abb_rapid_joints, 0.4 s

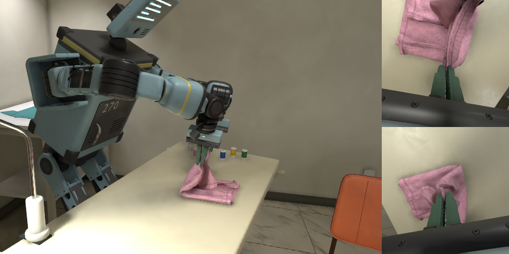R joints 126 24 -112 89 -71 72 -41, 517 -98 901, -12 10 -99, -98 -17 10, 4. L joints 98 22 -72 94 81 -93 -10, 499 43 904, -6 -19 -98, -98 -20 10, 4. Torso joints 413. Base. Camera 857 -1045 1303, -36 89 -27, 92 39 5
T_ROB_R: MoveAbsJ [126.4,24.2,-111.7,88.8,-70.5,71.7,-41.2], vmax, fine, tool0;
T_ROB_R: g_MoveTo 4.4;
T_ROB_L: MoveAbsJ [98.0,22.0,-72.1,93.6,81.1,-92.9,-9.9], vmax, fine, tool0;
T_ROB_L: g_MoveTo 4.1;
Set_torso [412.8];
Set_base [0.0,0.0,0.0];

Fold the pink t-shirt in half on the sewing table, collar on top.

T_ROB_R: MoveAbsJ [121.5,17.8,-110.7,73.1,-67.9,75.8,-49.8], vmax, fine, tool0;
T_ROB_R: g_MoveTo 5.6;
T_ROB_L: MoveAbsJ [97.6,19.1,-71.9,80.6,82.3,-92.2,-19.5], vmax, fine, tool0;
T_ROB_L: g_MoveTo 6.2;
